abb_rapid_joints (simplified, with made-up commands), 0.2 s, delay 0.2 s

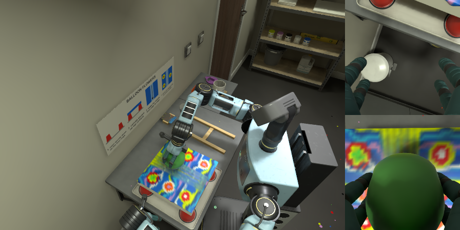R joints 100 17 -83 100 -89 100 12, 437 -5 210, 18 -5 -98, -34 -94 -1, 77, tips 19 -45 131, 19 48 131, -19 50 131, -19 -50 131. L joints 84 64 -76 93 -78 90 -151, 497 289 151, 0 -29 -96, -100 0 0, 100, tips 19 58 131, 19 -58 131, -19 -58 131, -19 58 131. Torso joints 640. Base. Camera 320 574 1095, 14 -69 -71, -98 -19 -1
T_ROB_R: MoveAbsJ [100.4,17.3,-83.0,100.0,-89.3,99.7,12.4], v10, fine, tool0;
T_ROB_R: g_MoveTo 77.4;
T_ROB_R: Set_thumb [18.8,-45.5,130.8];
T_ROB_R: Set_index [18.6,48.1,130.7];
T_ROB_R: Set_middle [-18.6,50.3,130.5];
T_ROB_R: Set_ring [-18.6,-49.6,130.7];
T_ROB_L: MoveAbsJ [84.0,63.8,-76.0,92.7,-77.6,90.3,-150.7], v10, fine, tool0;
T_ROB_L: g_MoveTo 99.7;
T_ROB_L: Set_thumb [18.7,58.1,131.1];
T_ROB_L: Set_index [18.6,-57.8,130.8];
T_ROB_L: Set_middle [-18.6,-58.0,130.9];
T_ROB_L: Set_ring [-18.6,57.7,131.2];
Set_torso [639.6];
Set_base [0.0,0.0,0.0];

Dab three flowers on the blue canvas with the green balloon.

T_ROB_R: MoveAbsJ [100.7,33.3,-82.4,123.8,-84.5,99.7,20.7], v500, fine, tool0;
T_ROB_R: g_MoveTo 61.5;
T_ROB_R: Set_thumb [18.8,-39.5,130.8];
T_ROB_R: Set_index [18.6,39.7,130.8];
T_ROB_R: Set_middle [-18.6,41.3,130.5];
T_ROB_R: Set_ring [-18.6,-41.5,130.7];
T_ROB_L: MoveAbsJ [84.0,63.7,-76.0,92.5,-77.6,90.3,-150.8], v10, fine, tool0;
T_ROB_L: g_MoveTo 99.8;
T_ROB_L: Set_thumb [19.5,58.3,131.1];
T_ROB_L: Set_index [18.6,-57.5,130.8];
T_ROB_L: Set_middle [-18.6,-58.3,130.9];
T_ROB_L: Set_ring [-18.6,58.4,130.9];
Set_base [-0.1,0.2,0.0];
